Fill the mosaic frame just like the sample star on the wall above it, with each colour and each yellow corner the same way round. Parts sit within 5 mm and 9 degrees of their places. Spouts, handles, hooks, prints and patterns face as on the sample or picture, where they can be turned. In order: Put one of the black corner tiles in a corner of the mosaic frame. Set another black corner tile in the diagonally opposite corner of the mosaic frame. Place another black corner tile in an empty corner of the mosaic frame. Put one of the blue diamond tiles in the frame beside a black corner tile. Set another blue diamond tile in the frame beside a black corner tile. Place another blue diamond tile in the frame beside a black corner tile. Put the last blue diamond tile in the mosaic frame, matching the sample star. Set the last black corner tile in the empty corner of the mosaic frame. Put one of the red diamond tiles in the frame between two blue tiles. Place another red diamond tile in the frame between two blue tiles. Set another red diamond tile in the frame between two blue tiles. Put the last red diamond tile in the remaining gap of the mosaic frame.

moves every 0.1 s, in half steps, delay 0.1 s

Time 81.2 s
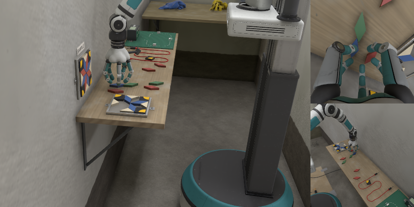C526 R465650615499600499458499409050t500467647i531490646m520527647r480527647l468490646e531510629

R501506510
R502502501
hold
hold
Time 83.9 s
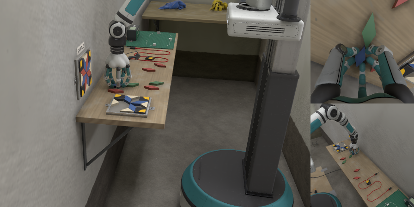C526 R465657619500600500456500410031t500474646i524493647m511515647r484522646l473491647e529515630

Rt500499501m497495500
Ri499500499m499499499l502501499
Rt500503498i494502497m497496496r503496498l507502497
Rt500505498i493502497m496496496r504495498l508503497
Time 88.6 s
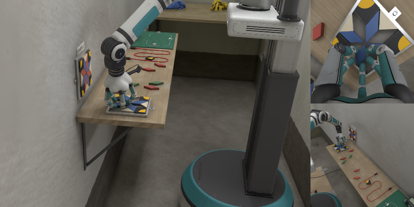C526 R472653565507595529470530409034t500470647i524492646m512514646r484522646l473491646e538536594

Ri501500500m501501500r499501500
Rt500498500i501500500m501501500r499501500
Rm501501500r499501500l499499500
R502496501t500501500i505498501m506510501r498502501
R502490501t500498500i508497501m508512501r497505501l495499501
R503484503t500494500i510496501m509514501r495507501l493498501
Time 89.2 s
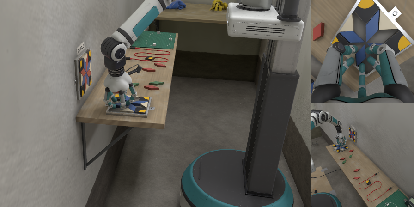C526 R472653565507595529470530409041t500468647i527491646m515520646r482524646l471490646e538536594

R506478515499498502500t500492500i509497500m507510500r495507500l492498500
R509476531
R512476559498498501500
R515482583496496499500
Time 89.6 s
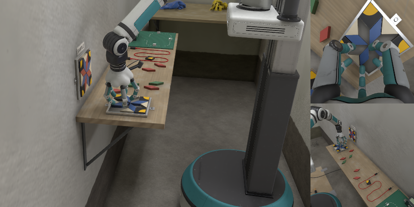C526 R473649569506596528471529409062t500461647i537488646m523531647r477531647l463488646e539529596

R519488605493494498500
R522492616493494498500
R523494622494494500500
R523496622494494500500
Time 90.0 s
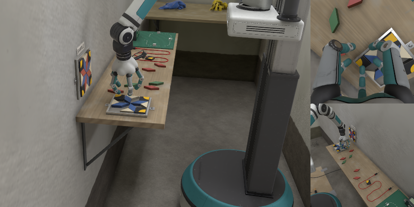C526 R477647592505597524475525406063t500460647i538488646m524532647r477532647l462488646e537514606

R523498622494492500500
R523498622494492500500
R523498622494494500500
R523498622494494502500
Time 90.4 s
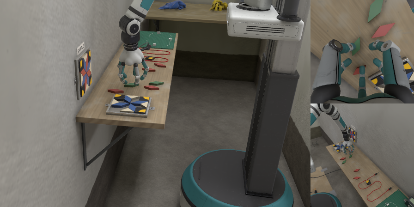C526 R482647618504598519480519404063t500460647i538488646m524532647r477532647l462488646e537503621

R523498622494494502500
R523498622494494500500
R523498622494494500500
R521498621494494502500
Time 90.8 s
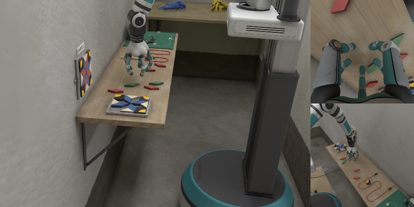C526 R487647645503599514485514402063t500460647i538488646m524532647r477532647l462488646e537497637

R521498621494492502500
R521498623496492499500
R523498622496494499500
R523498620494494502500
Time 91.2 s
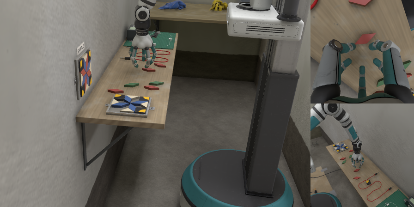C526 R492647671502600509490509401063t500460647i538488646m524532647r477532647l462488646e539495654

R523498620494494502500
R523500622494494502500
R523502622494492502500
R521504621494492502500
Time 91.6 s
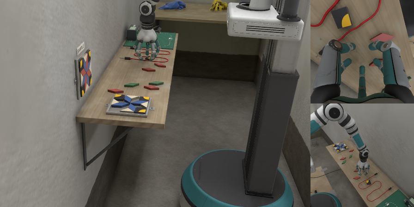C526 R496647697501600504495504400063t500460647i538488646m524532647r477532647l462488646e543496671

R520510609496494501500
R517514591496496501500
R513516563498496501500
R509514539
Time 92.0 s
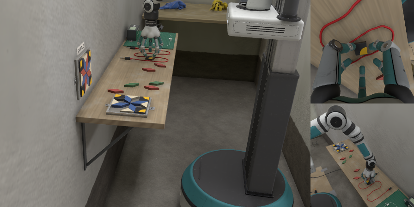C526 R500650719500600500499500400063t500460647i538488646m524532647r477532647l462488646e547501686

R505510517500498500500
R501504504
R502502499
hold
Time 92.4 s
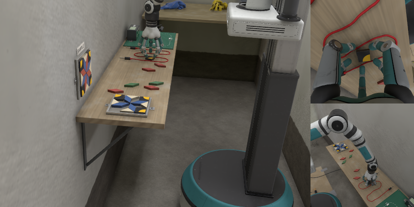C526 R501652722500600499500499400063t500460647i538488646m524532647r477532647l462488646e547505690

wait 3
R501498498
R501498496
hold
hold
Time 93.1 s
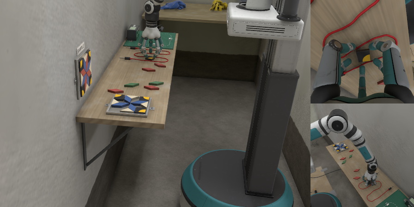C526 R501652722500600500500500400063t500460647i538488646m524532647r477532647l462488646e547505689

hold
R501506496t500504500i497501500m498497500r502497500l503501500
R502514493t500503499i497501499m498497499r502497499l503501499
R502518493t500505498i494502498m496494498r504495498l506502498
R501514498t500501500i498500500m499499500r501499500l501500500
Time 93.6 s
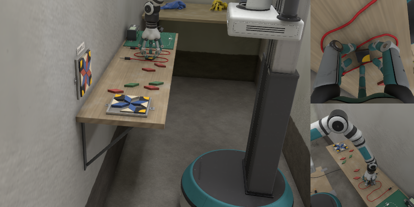C526 R501654721500600500500500400058t500463646i536488646m522530647r478530646l464488646e547506689

R502510499t500501500i498501500m498498500r501498500l502500500
R502508499t500502500i497501499m497497499r502497499l503501499
Rt500499501i501500501m500500501r499501501l499500501
Rt500502499i497501499m498497499r502497499l503501499
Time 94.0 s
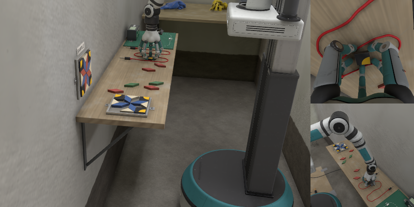C526 R501657721500600500500500400052t500465646i533489645m520527646r480527646l467489645e546508690

Rt500499501i502499501m502503501r499502501l498500501
hold
Rt500499501i501500501m500500501r500501501l499500501
Rt500504501i497501501m498497501r502497501l503501501
Rt500505500m497496500
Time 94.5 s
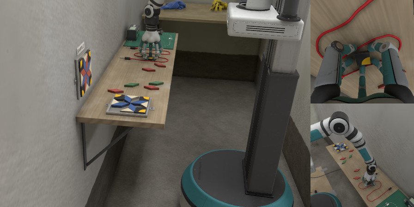C526 R501657721500600500500500400053t500465647i533489646m520528647r480528646l467489646e546508690

Rt500506500i496501500m497496500r503496500l504501500
Rt500506500i495502500m497495500r503495500l505501500
Rt500506500i495502500m500499500r501499500l505501500
Rt500507499i500500499l505501500
